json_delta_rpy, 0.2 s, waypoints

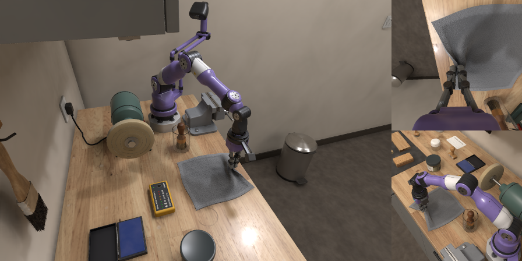R 387 -151 47, 0 0 -100, -69 -72 0, 2. Camera 518 -733 618, -35 72 -59, 89 45 2

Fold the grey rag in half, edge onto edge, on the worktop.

{"arm": {"position": {"x": -21.6, "y": -23.4, "z": 9.0}, "rotation": {"roll": 0.0, "pitch": 0.1, "yaw": 0.0}, "grip": 0.00}}
